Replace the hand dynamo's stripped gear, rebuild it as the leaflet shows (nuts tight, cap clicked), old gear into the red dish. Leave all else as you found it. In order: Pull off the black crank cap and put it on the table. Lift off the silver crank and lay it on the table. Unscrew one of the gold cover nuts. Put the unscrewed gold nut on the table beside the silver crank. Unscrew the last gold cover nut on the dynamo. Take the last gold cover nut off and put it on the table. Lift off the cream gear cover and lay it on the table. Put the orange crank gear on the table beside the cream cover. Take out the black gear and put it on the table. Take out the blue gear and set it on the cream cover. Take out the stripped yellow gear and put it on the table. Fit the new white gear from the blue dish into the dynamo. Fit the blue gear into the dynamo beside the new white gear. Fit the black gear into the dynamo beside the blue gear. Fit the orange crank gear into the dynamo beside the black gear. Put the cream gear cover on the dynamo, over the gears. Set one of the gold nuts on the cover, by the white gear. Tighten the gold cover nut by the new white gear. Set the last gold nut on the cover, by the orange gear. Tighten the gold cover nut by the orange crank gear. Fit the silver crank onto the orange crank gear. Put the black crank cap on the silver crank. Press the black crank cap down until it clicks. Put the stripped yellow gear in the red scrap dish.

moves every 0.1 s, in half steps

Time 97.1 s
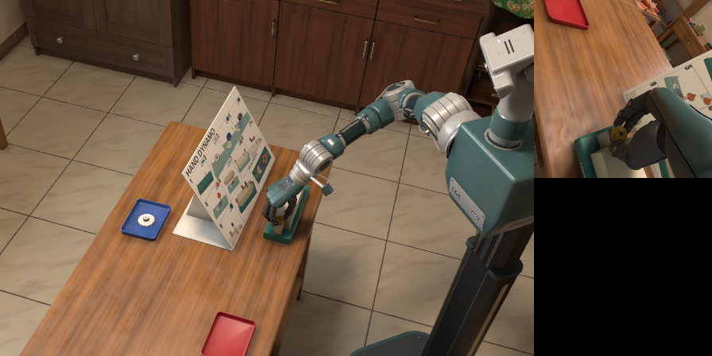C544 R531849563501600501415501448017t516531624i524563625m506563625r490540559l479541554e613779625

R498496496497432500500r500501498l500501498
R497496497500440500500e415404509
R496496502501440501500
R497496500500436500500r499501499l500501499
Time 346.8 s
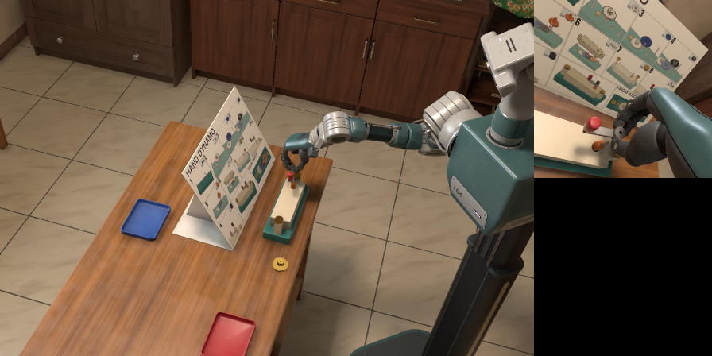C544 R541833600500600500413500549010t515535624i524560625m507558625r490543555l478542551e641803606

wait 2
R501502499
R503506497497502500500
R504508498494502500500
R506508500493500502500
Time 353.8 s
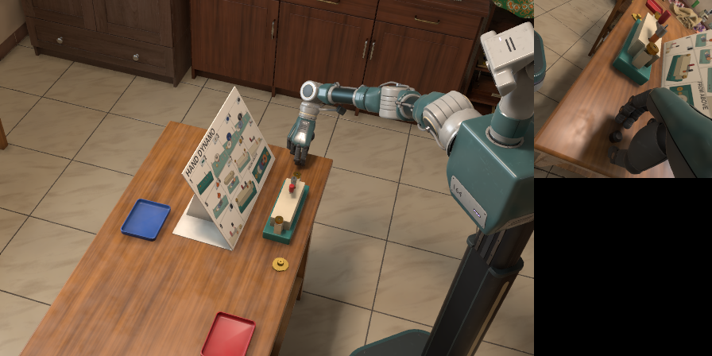C544 R552867647501600500465500406033t515523624i524571625m507571625r490540566l479539560e612785623

R501512496
R503502497
hold
hold
R503498497
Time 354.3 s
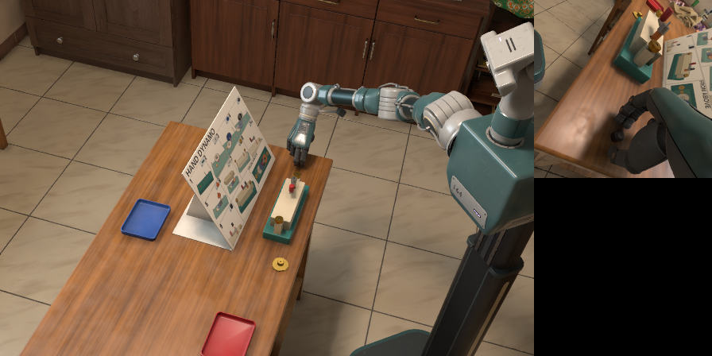C544 R552868647500600500465500406033t515523624i524571625m507571625r490540566l479539560e611786622

hold
R501496499
Ri499499500
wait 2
Rt500505500i500496500m500495500
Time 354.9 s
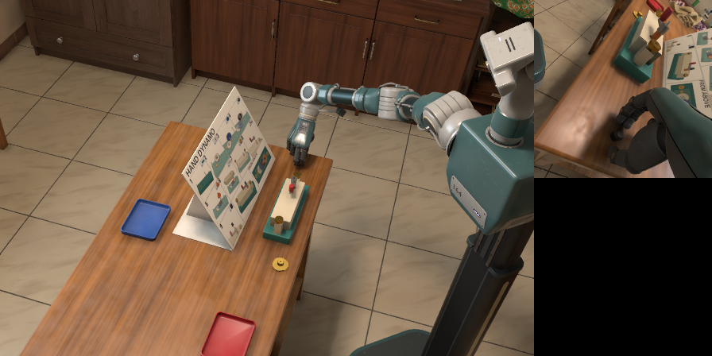C544 R552868648500600500465500406033t515523624i523570625m507571625r490540566l479539560e611785623

Ri501496500
Rt500505500i501496500m500495500
Rt500504500i500495500m500495500
Rt500504500i500495500m500495500
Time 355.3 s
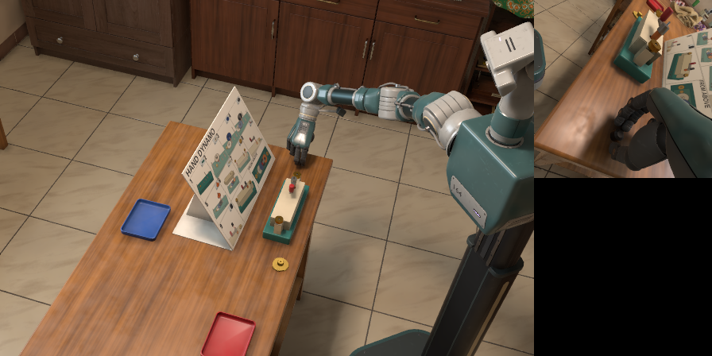C544 R552868648500600500465500406022t515528624i524565625m507565625r490540566l479539560e611785623

Rt500504500i500495500m500495500
Rt500504500i500495500m500495500
R503498497t500504500i500495500m500495500
Rt500504500i500495500m500495500
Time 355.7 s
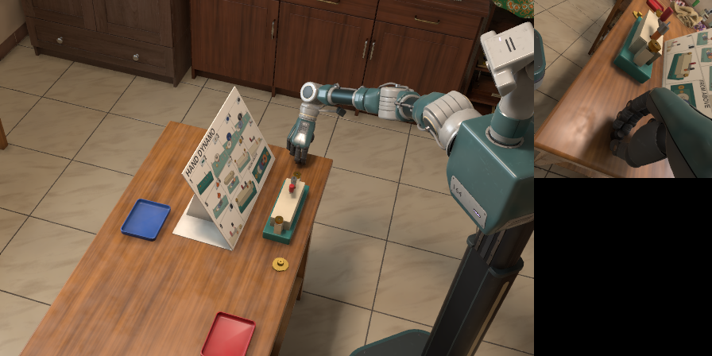C544 R552868648500600500465500406012t515532625i524560626m507559625r490540566l479539560e611785623

Rt500499500i500500499m500497500
Rt500505498i499498499m499499499
Rt501510497i499496499m499497498r500500497l500500498
Rt501509497i499496499m500498498
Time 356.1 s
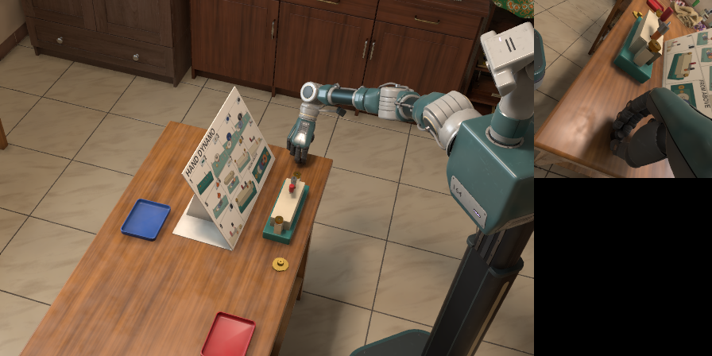C544 R552868648500600500465500406010t515533624i524559626m506557625r490540565l479539559e611785623

Rt500507498r500500497l501500497
Rr500500497
Rr500500497l500500498
R503486494r500500497l500500498
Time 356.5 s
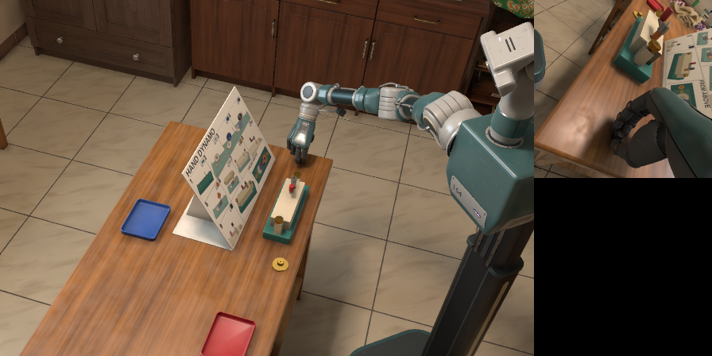C544 R552868648500600500465500406010t515533624i524559625m507557625r490540562l479539556e611785623

R503464494
R499450480500514500500r500501498l500501498
R494446456500536500500e577488514
R492446435500554500500e601492506
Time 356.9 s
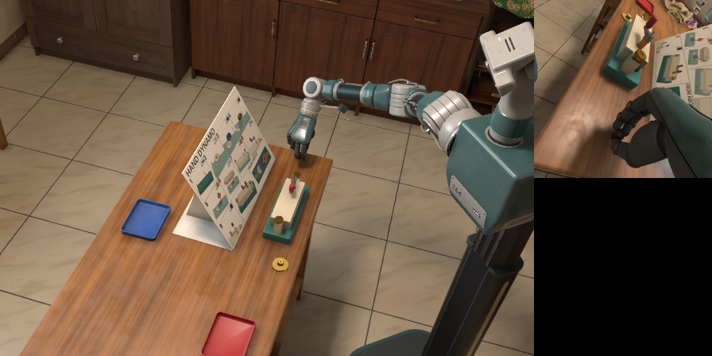C544 R551859644501600501454501411010t515533624i524559625m507557625r490541559l479540554e622783625

R487442423499564501500t501507498m499497499r499501499l500501498
R484442417499572501500t501508498i499495499
R483442416499574501500t501509498m499496499r500501498e579500486
R484444411499574501500t501510497i499494498r500501498e565530465
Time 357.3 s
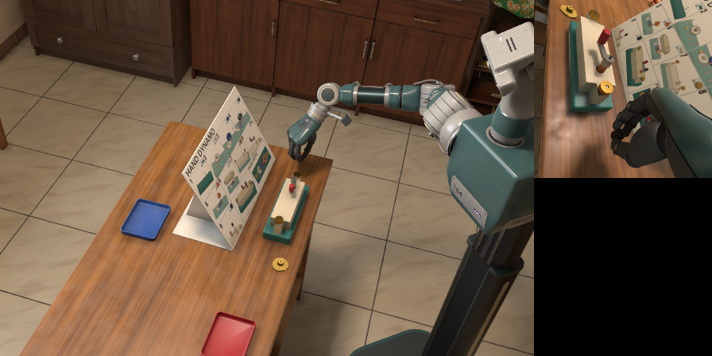C544 R549849630501600501422501438010t515533624i524559626m506557625r490542558l478541552e643782624

R482448410499576501500e547578432
R481452409499580501500r500501499l500501499e525596417
R480458410499580501500e501586422
R481464417499574501500e482572431
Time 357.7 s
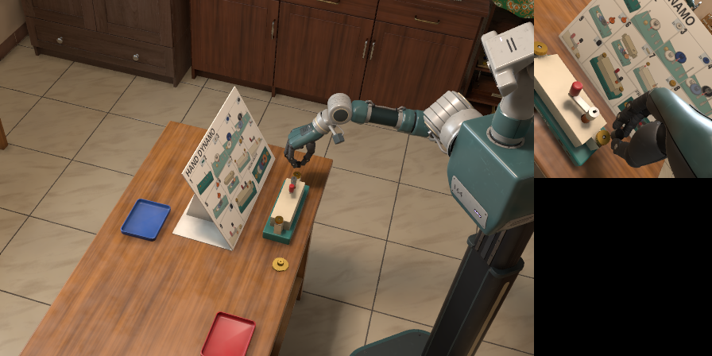C544 R545838610501600500400501495009t515534624i524559626m506557625r490543556l478542551e649798609

R485470434499562501500
R491478454500544500500
R495490476500522500500
hold
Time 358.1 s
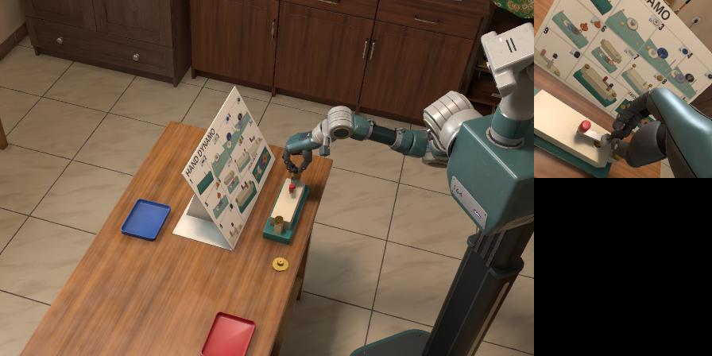C544 R542833599500600499404500528009t515534624i524559626m506557625r490543556l478542551e645808599

hold
hold
hold
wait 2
R500500500
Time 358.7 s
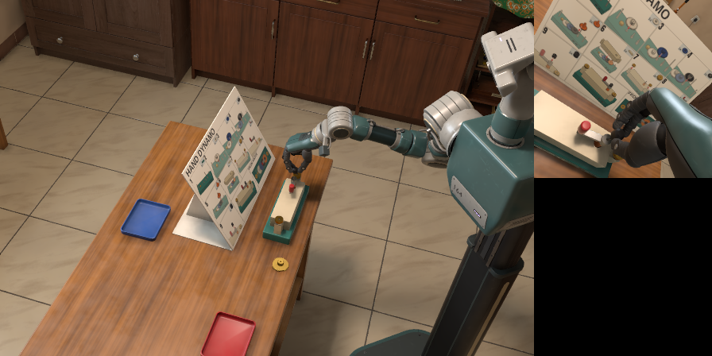C544 R542833600500600499404500528009t515534624i524559626m506557625r490543556l478542551e644808599

hold
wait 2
R501500499
R501504499503500500500
R501510499
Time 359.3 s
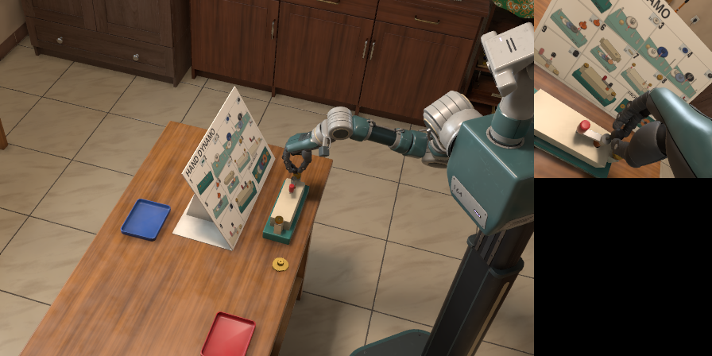C544 R542834600500600500404500528009t515534624i524559626m506557625r490543556l478542551e645808599

R501512499501500501500
R501512499503500503500
R501512499
R501512499501500501500
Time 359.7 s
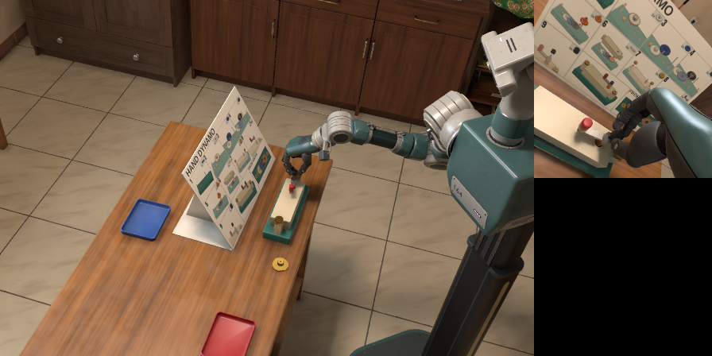C544 R542837600499600502404499528009t515534624i524559626m506557625r490543556l478542551e646808598

R500510500
R500510500
R501510499t501508498i499493498m500496498
R501510499
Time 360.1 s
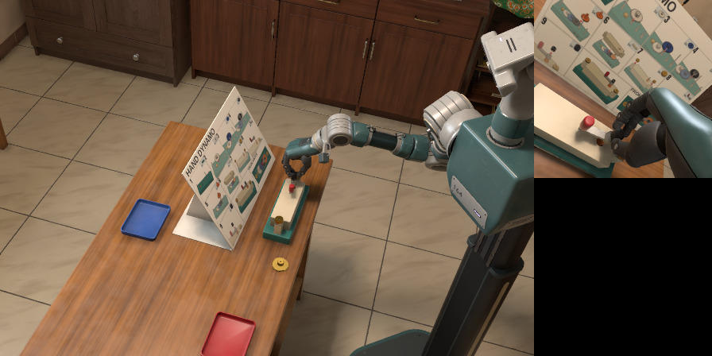C544 R542839600499600502404498528009t515534624i524559626m506557625r490543556l478542551e647809597

R500510497
R500510497
R501506499
R501502499
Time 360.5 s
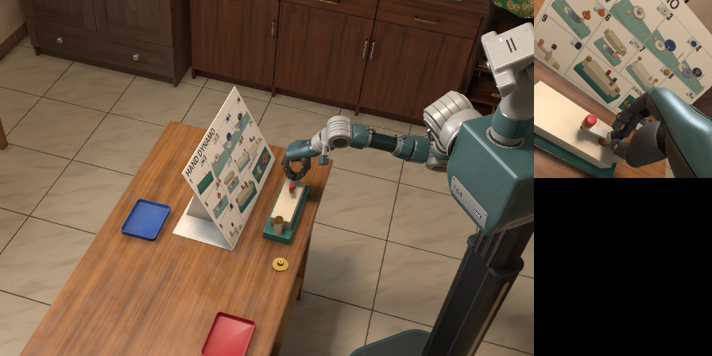C544 R542840600499600502404498528009t515533624i524558625m506556625r490543556l478542551e647809596

hold
hold
R501500499500502500500t500505499i499497499m500498500
Rt500501500i500499500m500499500
Rt500499500i500501500m500501500
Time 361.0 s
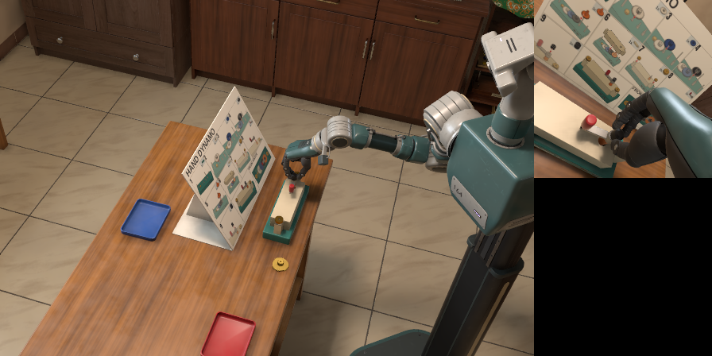C544 R542840600499600502404498529010t515533624i524559626m506557625r490543556l478542551e647809596

R501500499500498500500t500498500i500502500m500502500
Rt500498500i500502500m500503500
R501496499501500501500t500497500i500503500m500503500
R500478497t500494500i500507500m500508500r500498502l500499501
